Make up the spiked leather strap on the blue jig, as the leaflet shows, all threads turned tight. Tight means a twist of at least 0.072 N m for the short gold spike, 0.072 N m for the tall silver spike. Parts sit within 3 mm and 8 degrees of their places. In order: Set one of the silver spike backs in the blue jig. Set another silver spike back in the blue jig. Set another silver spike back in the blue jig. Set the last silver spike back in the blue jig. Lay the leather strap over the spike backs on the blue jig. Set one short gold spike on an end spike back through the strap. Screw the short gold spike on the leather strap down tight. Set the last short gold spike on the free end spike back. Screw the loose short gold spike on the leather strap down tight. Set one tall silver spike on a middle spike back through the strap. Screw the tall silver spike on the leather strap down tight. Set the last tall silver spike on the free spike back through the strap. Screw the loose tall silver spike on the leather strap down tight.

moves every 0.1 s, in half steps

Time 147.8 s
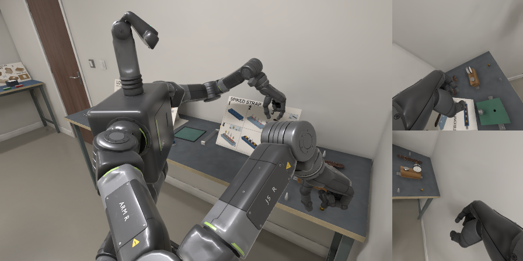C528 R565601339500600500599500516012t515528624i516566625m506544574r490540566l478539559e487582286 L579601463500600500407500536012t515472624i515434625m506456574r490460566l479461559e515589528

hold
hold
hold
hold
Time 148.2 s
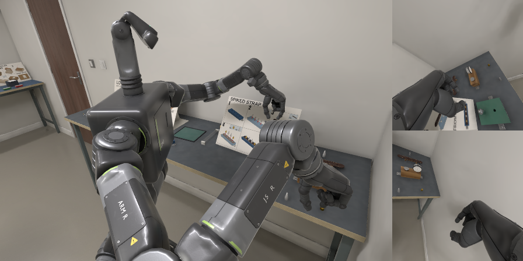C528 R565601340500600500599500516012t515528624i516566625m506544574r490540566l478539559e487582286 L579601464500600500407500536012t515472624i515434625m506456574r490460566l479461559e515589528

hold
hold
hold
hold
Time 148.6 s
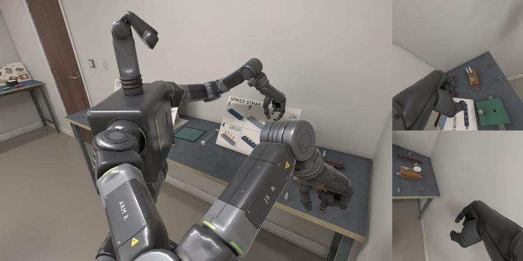C528 R565601340500600500599500516012t515528624i516566625m506544574r490540566l478539559e487582286 L579601463500600500407500536012t515472624i515434625m506456574r490460566l479461559e515590528

hold
hold
Lt500501501i500499501
Lt500508502i500489502m499500505
Lt501518502i503478502m498492529
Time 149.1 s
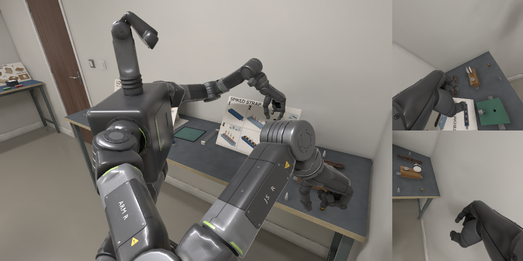C528 R565601340500600500599500516012t515528624i516566625m506544574r490540566l478539559e487582286 L579601463500600500407500536020t514477625i515428627m506457578r490460566l479461559e515590528

Lt501530500i506469500m498464547
Lt501531497i507473497m499442541
Lt500521497i506484497m501448520
Li503493498m503472504
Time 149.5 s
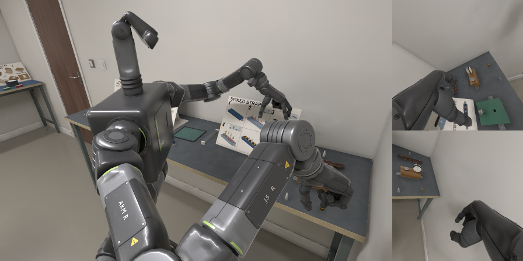C528 R565601340500600500599500516012t515528624i516566625m506544574r490540566l478539559e487582286 L579601463500600500407500536095t515510624i523399626m505400626r490460566l479461559e515590528

Lt500504499m502489499
hold
Lm500498500
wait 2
L507512485t500494502i500502501m500502500
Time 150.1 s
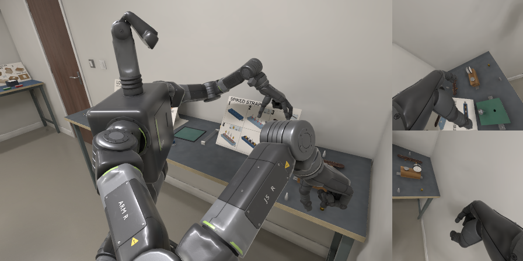C528 R565601340500600500599500516012t515528624i516566625m506544574r490540566l478539559e487582286 L579601463500600500407500536096t515512623i523394624m506394626r490460566l479461559e515590528

L517528465t500488501i500507501m500507500
L532548439t500485501i500511501m500511500
L541558423t500489500i500512500m500512500
L547562410t500490500i500511500m500512500
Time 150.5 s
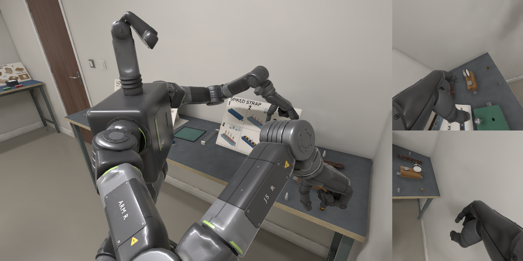C528 R565601340500600500599500516012t515528624i516566625m506544574r490540566l478539559e487582286 L585609454500600500407500536077t515497625i523406626m506405625r490460566l479461559e521594521

L549562409t500488500i500511500m500512500
L549560409t500487500i500511500m500512500
L549560410t500489500i500511500m500512500
L547562410t500491500i500512500m500512500
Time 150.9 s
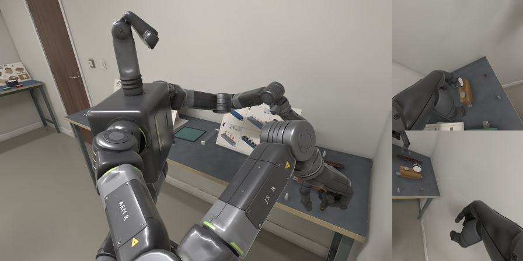C528 R565601339500600500599500516012t515528624i516566625m506544574r490540566l478539559e487582286 L595621436500600500407500536048t515483625i523420626m506420626r490460566l479461559e529600505

L546566412t500492500i500511500m500512500
L548570414t500498499i500502499m500502499r500500499l500500499
L546572418t500501500i500502500m500502500r500499500l500501500
L543578421t500501500
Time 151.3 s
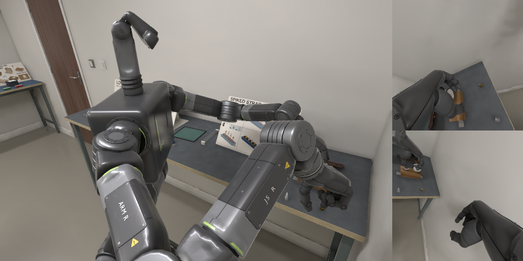C528 R565601339500600500599500516012t515528624i516566625m506544574r490540566l478539559e487582286 L605635419499600500407499536035t515478624i523428625m506428625r490460565l478461559e534604488

L540584426t500497500i500503500m500503500r500500499l501500500
L534594437t500498500r500500501l501500500e502516419
L528600450t500497500i500502500r500501500
L520592470499502497500t500497500i500502500m500502500r500500499l500500499
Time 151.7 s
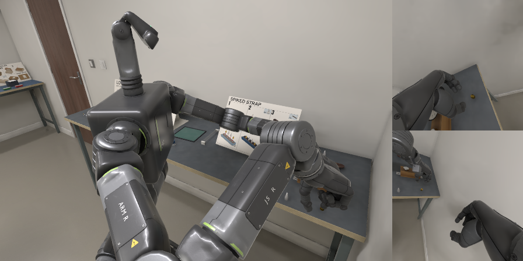C528 R565601339500600500599500516012t515528624i516566625m506544574r490540566l478539559e487582286 L612653406499600500407499536030t515476624i523431625m506431625r490460566l479461559e535607472

L509578486t500498500i501500500m500501500r499500500l500499500
L503552499r500500501l500500501
L499532502r500500501l500500501
L499512502
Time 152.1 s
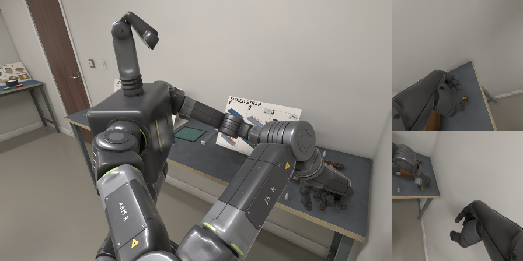C528 R565601339500600500599500516012t515528624i516566625m506544574r490540566l478539559e487582286 L614665403500600500407500537028t515474624i524431625m506432625r490460566l479461560e533610467

L499504504t500501500
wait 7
L497498503
hold
hold
hold
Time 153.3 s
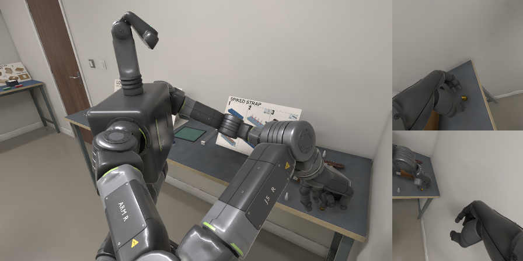C528 R565601339500600500599500516012t515528624i516566625m506544574r490540566l478539559e487582286 L614666404500600500407500537029t515475624i524431625m506432625r490460566l479461560e533611467

L499512504500498500500
L501524504
L499532504
L499526504
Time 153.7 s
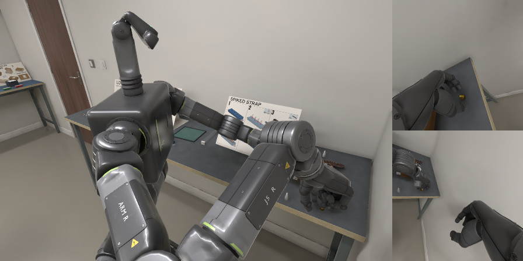C528 R565601339500600500599500516012t515528624i516566625m506544574r490540566l478539559e487582286 L614670404500600500407500536029t515475624i524431625m506432625r490460566l479461560e532612465

L497518503500500500500
L499510502
hold
hold
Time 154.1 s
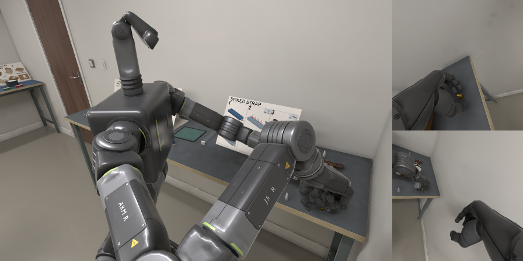C528 R565601339500600500599500516012t515528624i516566625m506544574r490540566l478539559e487582286 L614673404500600500407500536029t515475624i524431625m506432625r490460566l479461560e532612464

hold
hold
hold
L497498503
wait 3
Lt500497500i499503500m500503500
Lt500495500i499505500m500505500
Lt500495500i500505500
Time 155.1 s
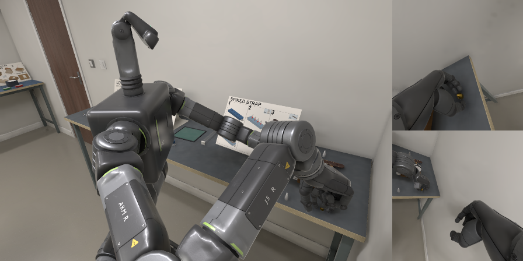C528 R565601339500600500599500516012t515528624i516566625m506544574r490540566l478539559e487582286 L614673404500600500407500536022t515472624i523435625m506435625r490460566l479461560e532613464

Lt500495500i500505500m500505500
Lt500496500i500505500m500505500
Lt499496500i500505500m500505500
Lt499496500i500505500m500505500
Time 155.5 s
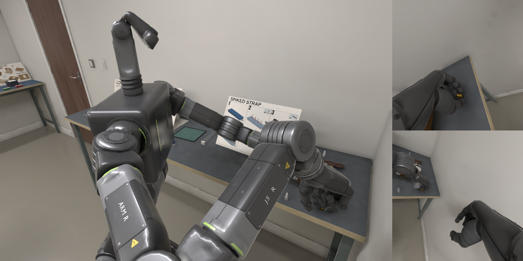C528 R565601339500600500599500516012t515528624i516566625m506544574r490540566l478539559e487582286 L614673404500600500407500536011t515467625i524441625m506441625r490460566l479461560e532613464

Lt500495500i500505500m500505500
Lt500500499i500505500m500501500
Lt500496499i500502499m500502499
Lt501492498i499502499m500503498r500500498l500500498
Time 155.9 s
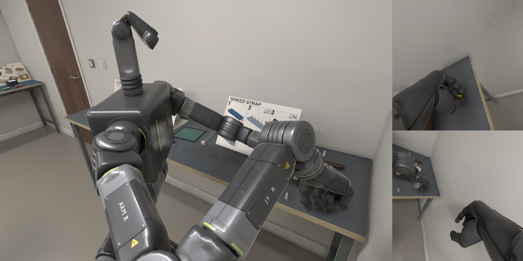C528 R565601339500600500599500516012t515528624i516566625m506544574r490540566l478539559e487582286 L614673404500600500407500536009t515467625i524443626m506443626r490460566l479461560e532613464

Lt501490497r500500497l501500497
Lt501493498i499502499r500500497
Li499503499r500500497l501499497
Lt500495499r500500497
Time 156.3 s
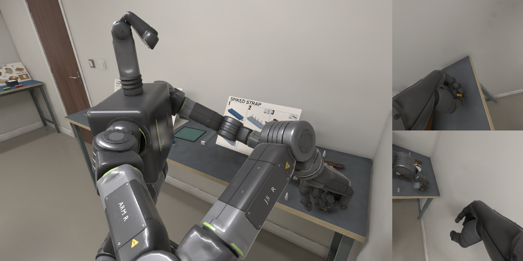C528 R565601339500600500599500516012t515528624i516566625m506544574r490540566l478539559e487582286 L614673404500600500407500536007t516465624i524442626m506443625r490460562l479460556e532613464

Lr500500497l500500498
Ll500500498
Lt499494498r500499498l500499498
L497486503t499493498
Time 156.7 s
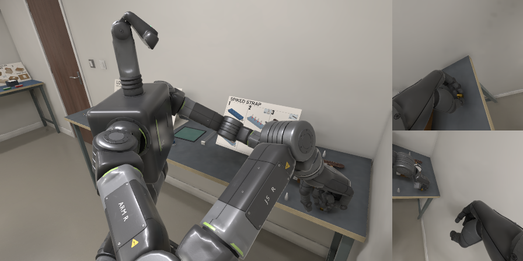C528 R565601339500600500599500516012t515528624i516566625m506544574r490540566l478539559e487582286 L614673404500600500407500536008t515465624i523442626m506443625r490460559l479460553e532613464

L497464503i500504499r500499498l500499499
L496434507i500504498m500504498r500499499
L491410516r499499499e515474540
L482396530t500493498r499499499l500500499e516472557
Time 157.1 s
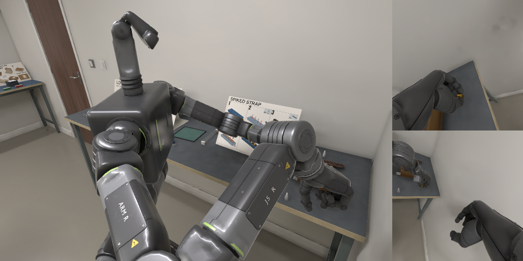C528 R565601339500600500599500516012t515528624i516566625m506544574r490540566l478539559e487582286 L613660406500600500407500536007t515465624i524443625m507443625r490458558l478459553e533610469

L474396544t500492498e510474568
L466402556r500499498l500499499
L463408566
L459414571i499504499
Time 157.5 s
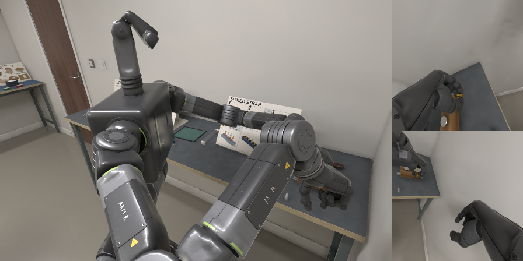C528 R565601339500600500599500516012t515528624i516566625m506544574r490540566l478539559e487582286 L606641416501600500407501536007t515465624i524443625m507443625r490457556l478458551e534606484

L455420576
L454424580
L451428583
L451432583
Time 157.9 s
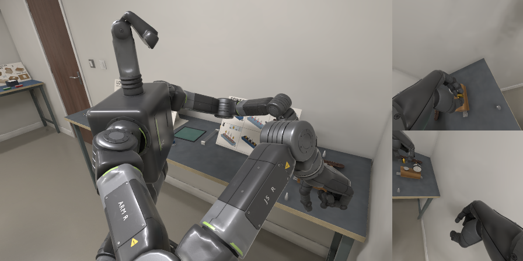C528 R565601339500600500599500516012t515528624i516566625m506544574r490540566l478539559e487582286 L598627431501600500407501536007t515465625i524443625m507443625r490457556l478458551e530603499

L451432585
L451434585e472468575
L451434585e468464576
L451434585
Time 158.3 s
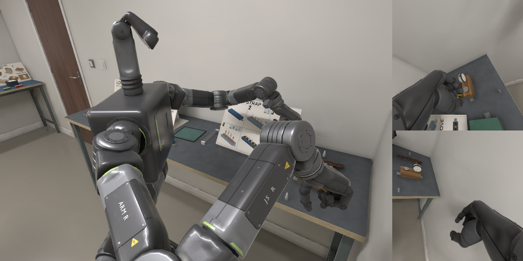C528 R565601339500600500599500516012t515528624i516566625m506544574r490540566l478539559e487582286 L588615447501600500407501536007t515465625i524443625m507443625r490457556l478458551e524598514

L451432585
L455436578
L463444564
L473456546
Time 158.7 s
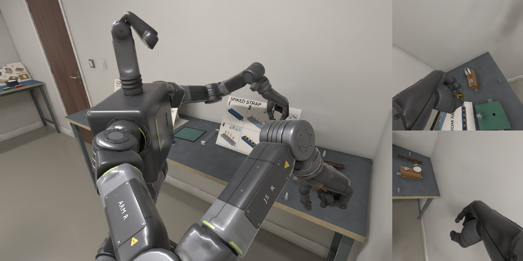C528 R565601340500600500599500516012t515528624i516566625m506544574r490540566l478539559e487582286 L580603461501600500407501536007t515465625i524443625m507443625r490457556l478458551e517591526

L483470528
L490484514
L494492505
hold
hold
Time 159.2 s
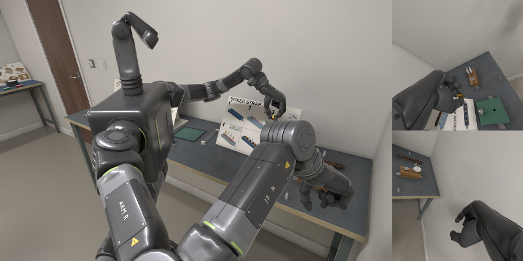C528 R565601340500600500599500516012t515528624i516566625m506544574r490540566l478539559e487582286 L579601464500600500407500536007t515465625i524443625m507443625r490457556l478458551e515590529

L497498501500498500500
hold
B501501505
B503502513
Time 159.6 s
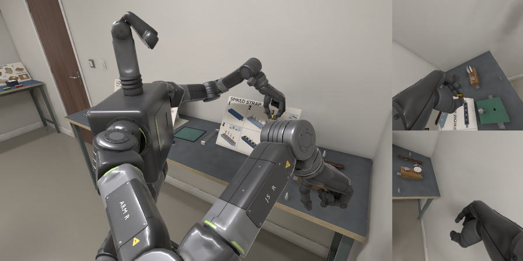C528 R566601341500600500599500517012t515528624i516566625m506544574r490540566l478539559e488582287 L578601465500600500406500534007t515465625i524443625m507443625r490457556l478458551e514589529

B505503523
L499498502 B506504533
B508505541
B510506550
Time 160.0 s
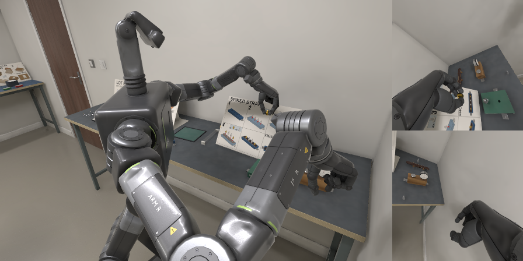C528 R576601354500600500596500527012t515528624i516566625m506544574r490540566l478539559e502582292 L575601479500600500403500524007t515465625i524443625m507443625r490457556l478458551e507589535

B511508557
B512509565
B513509570
B514510574
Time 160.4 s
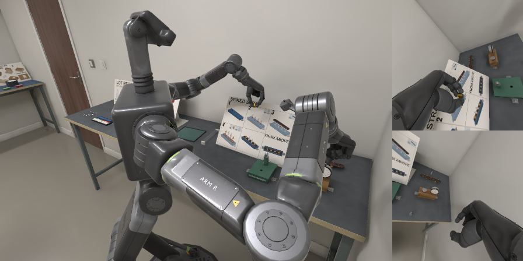C528 R591601383500600500589500545012t515528624i516566625m506544574r490540566l478539559e529582306 L566601505500600500400500505007t515465625i524443625m507443625r490457556l478458551e488589546

Lt501491497r500499499l500500499 B515511578
B515511580
B515511583
B516511584
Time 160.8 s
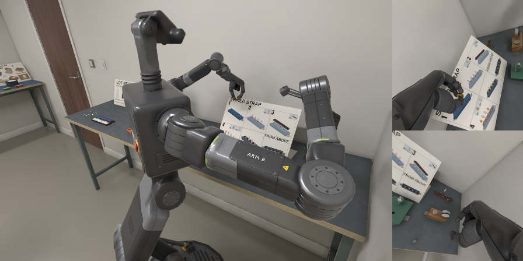C528 R601601421500600500576500565012t515528624i516566625m506544574r490540566l478539559e559582331 L547601534500600500402500481007t516464624i524443625m507443625r490457556l478458550e463589555

L497498500 B516511582
B515511580
B514511577
B514510572
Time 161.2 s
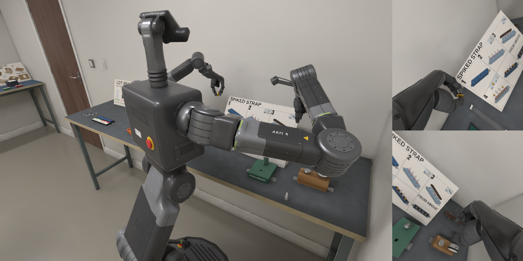C528 R602601460500600500559500581012t515528624i516566625m506544574r490540566l478539559e582582363 L524601557500600500409500459007t516464624i524443625m507443625r490457556l478458550e436589558

B513509568
B512508562
B510507555
B509506546
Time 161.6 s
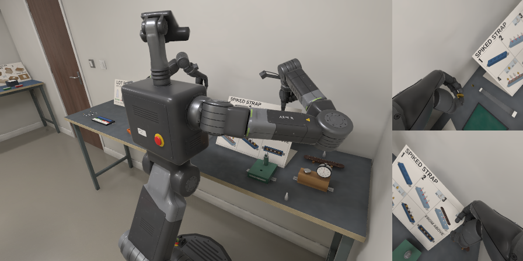C528 R597601489500600500543500590012t515528624i516566625m506544574r490540566l478539559e595582391 L502601571500600500418500443007t516464624i524443625m507443625r490457556l478458550e415589556

B507505538
B505504528
B504502519
B502501509
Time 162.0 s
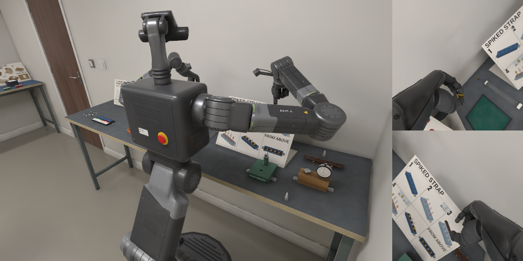C528 R592601501501600500536500593012t515528624i516566625m506544574r490540566l478539559e599582406 L492601575500600500422500437007t516464624i524443625m507443625r490457556l478458550e405589553

hold
hold
hold
hold
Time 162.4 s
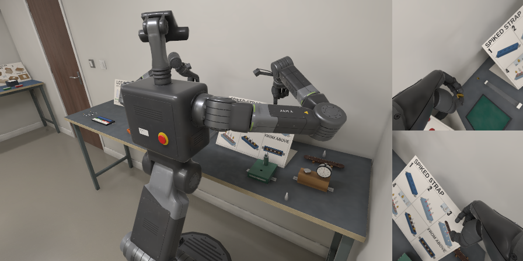C528 R593601500500600500536500593012t515528624i516566625m506544574r490540566l478539559e599582406 L492601575500600500422500437007t516464624i524443625m507443625r490457556l478458550e404589553

hold
Lt499492498m500503499
Rt500498501i499503501m500500502
Rt499488502i500515502m499499514
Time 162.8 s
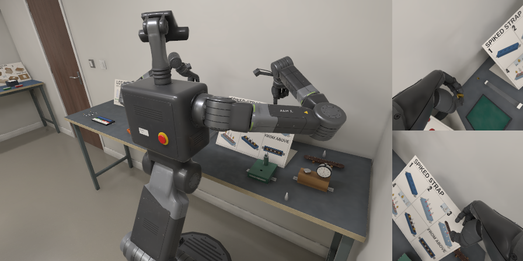C528 R593601501500600500536500593014t515527625i515568626m506544575r490540566l478539559e599582406 L492601575500600500422500437007t515465624i524443625m507442625r490457556l478458550e404589553

Rt499474502i503527502m498515537
Rt500469499i507533498m498545546
Rt501472497i506524497m500556534
Ri505512497m502546513
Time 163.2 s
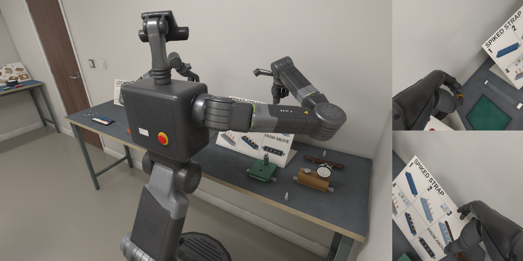C528 R593601501500600500536500593089t515492624i521602625m505591626r490540566l478539559e599582406 L492601575500600500422500437007t515465624i524443625m507442625r490457556l478458550e404589553

Ri503506498m502524501
hold
hold
hold
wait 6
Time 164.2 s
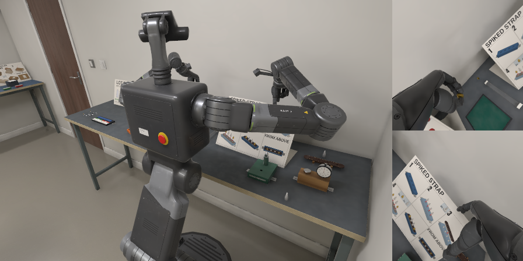C528 R593601501500600500536500593096t515488623i524603625m506606625r490540566l478539559e599582406 L492601575500600500422500437007t515465624i524443625m507442625r490457556l478458550e404589553

R520498489500502500500t500509501i500497500m500494500 Lt501492497m499504498
R542498478t500515501i500491500m500489500
R574498464500506500500t500515501i500491500m500487501
R592498456500506500500t499512500m500488500
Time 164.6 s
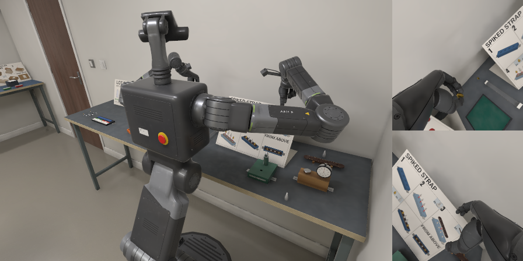C528 R602601496500600500539500592075t516503624i523592626m506594626r490540566l478539559e599582402 L492601575500600500422500437007t515464624i524443625m506443625r490457556l478458550e404589553

R604498451500508500500t499512500i500493499m500488500
R607498448502508500500t500506500i500490500m500488500
R606498451502508500500t500505500i500490500m500495500
R606500451500508500500t500503500i500496500m500495500
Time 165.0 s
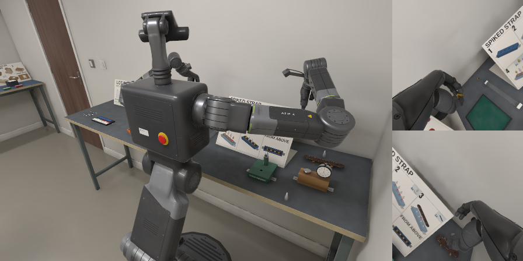C528 R624601487500600500543500590055t515512624i523582626m506582625r490540566l478539559e598581394 L492601575500600500422500437007t515464624i524443625m506443625r490457556l478458550e404589553

R604506451500508500500i500496500
R600518452500508498500t500502500i500499500r500500499
R590542456500508498500i500498500r499500500
R578566463500508498500t500503500m500498500e495510487
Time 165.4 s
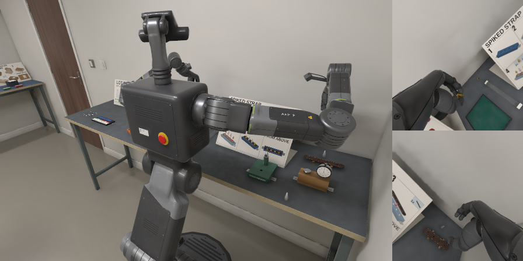C528 R643607479500600500548500588051t515514624i523580626m506579625r490540566l478539559e597581392 L493601575500600500422500437007t515464624i524443625m506443625r490457556l478458550e404589553

R557588472500508500500t501500500m500500499r500500501e495514489
R539602481500508498500t500499500m500501500
R518608490500508498500m500501500
R505612495501508498500
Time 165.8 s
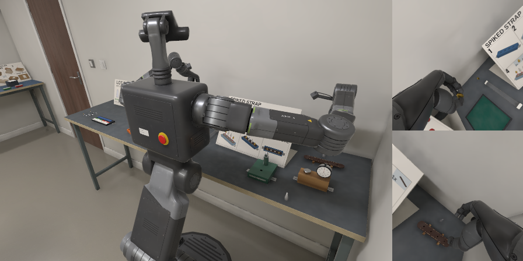C528 R651627476500600500552500585051t515514624i523580626m506580625r490540566l478539559e596585391 L493601575500600500422500437007t515464624i524443625m506443625r490457556l478458550e404589553

R500614498502508500500
R498616499500508500500
R498616500500508500500
R498612500500508498500
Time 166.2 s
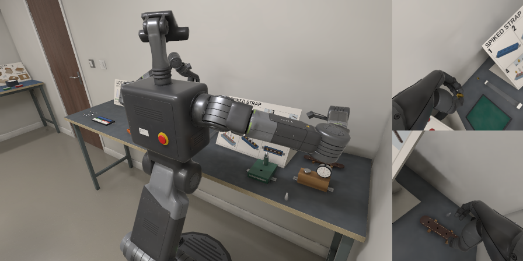C528 R651650476500600500557500582051t515514624i523580626m506580625r490540566l478539559e595592391 L493601575500600500422500437007t515464624i524443625m506443625r490457556l478458550e404589553

R498598500500506498500 Lt499492498m500503499
R496576499500506498500
R496550499
R498528499e499506506
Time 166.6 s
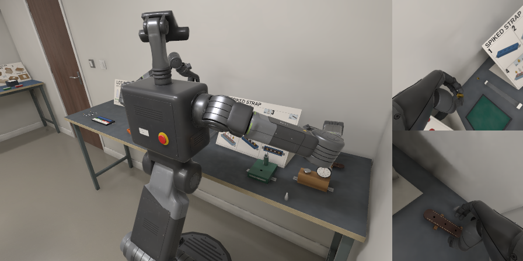C528 R651664476500600500560500580051t515514624i523580626m506580625r490540566l478539559e594598393 L493601575500600500422500437007t515464624i524443625m506442625r490457556l478458550e404589553

R498510500502500500500
hold
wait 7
R496496501
hold
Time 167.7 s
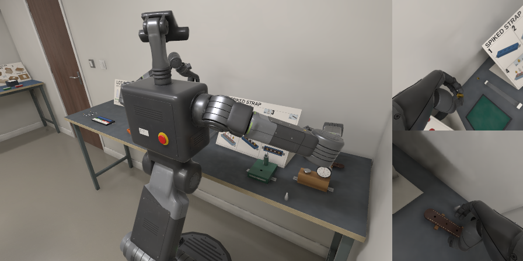C528 R650665476500600500559500580051t515514624i523580626m506580625r490540566l478539559e594598394 L493601575500600500422500437007t515464624i524443625m506442625r490457556l478458550e404589553

hold
hold
R500510500
R500522502
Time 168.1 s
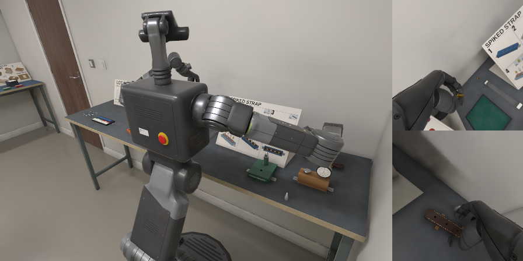C528 R651666476500600500559500580051t515514624i523580626m506580625r490540566l478539559e594598394 L492601575500600500422500437007t515464624i524443625m506442625r490457556l478458550e404589553

R500528502
R502524500
R500516500
R498508500
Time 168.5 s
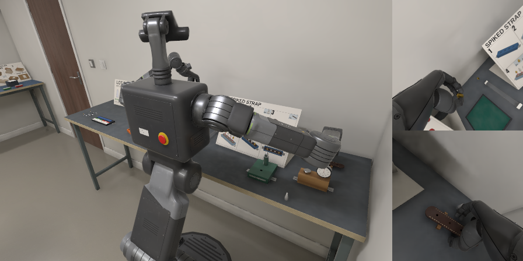C528 R651671477500600500559500581051t515514624i523580626m506580625r490540566l478539559e593601396 L493601575500600500422500437007t515464624i524443625m506442625r490457556l478458550e404590553

R498502499
hold
hold
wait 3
Li498505498m500504498
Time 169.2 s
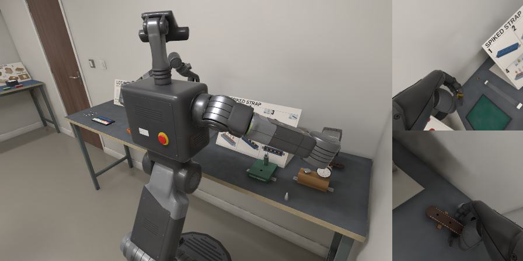C528 R651672477500600500559500580051t515514624i523580626m506580625r490540566l478539559e593601396 L493601575500600500422500437007t515464624i524443625m506442625r490457556l478458550e404589553

hold
hold
R500496498t500505500i500495500m500495500
hold
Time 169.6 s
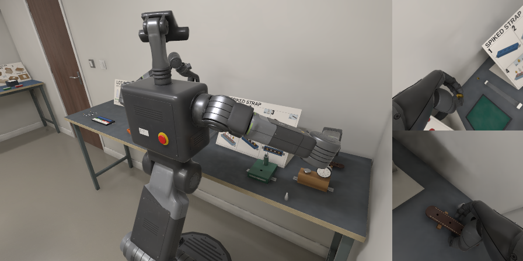C528 R651672477500600500559500580046t515516625i523577626m506577625r490540566l478539559e593601396 L493601575500600500422500437007t515465624i523443625m506443625r490457556l478458550e404589553

Rt500505500i500494500m500495500
Rt500504500i500494500m500495500
Rt500504500i500494500m500495500
Rt500504500i500494500m500495500
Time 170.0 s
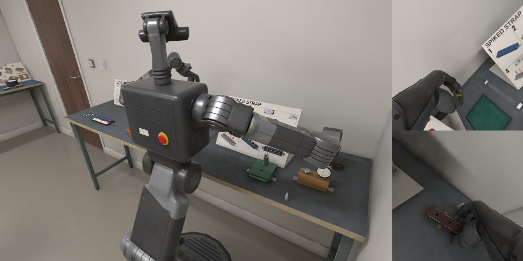C528 R651671476500600500559500580034t515521625i523570626m506571625r490540566l478539559e593601396 L493601575500600500422500437007t515465624i523443625m506443625r490457556l478458550e404589553

Rt500504500i500494500m500495500
Rt500505500i500494500m500495500
Rt500500499i500499500m500495500
Rt500504499i500497499m500499499r500500499
